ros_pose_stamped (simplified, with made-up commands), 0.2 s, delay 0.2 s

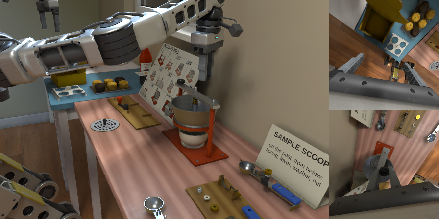R 502 -453 259, 0 1 -100, -95 -31 0, 25. L 380 420 299, 0 0 -100, 16 -99 0, 110. Base. Camera -92 -1003 494, 58 71 -39, 78 -63 1
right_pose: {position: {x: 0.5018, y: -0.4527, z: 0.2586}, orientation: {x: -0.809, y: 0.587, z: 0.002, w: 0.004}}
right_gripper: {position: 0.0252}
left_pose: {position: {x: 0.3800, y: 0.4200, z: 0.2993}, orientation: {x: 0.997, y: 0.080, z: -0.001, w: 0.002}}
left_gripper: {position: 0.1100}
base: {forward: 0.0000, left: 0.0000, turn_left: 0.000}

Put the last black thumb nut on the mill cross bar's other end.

right_pose: {position: {x: 0.5083, y: -0.5009, z: 0.2316}, orientation: {x: -0.809, y: 0.587, z: -0.001, w: 0.001}}
right_gripper: {position: 0.0000}
left_pose: {position: {x: 0.3802, y: 0.4196, z: 0.2995}, orientation: {x: 0.997, y: 0.080, z: -0.001, w: 0.002}}
base: {forward: -0.0001, left: 0.0000, turn_left: 0.000}
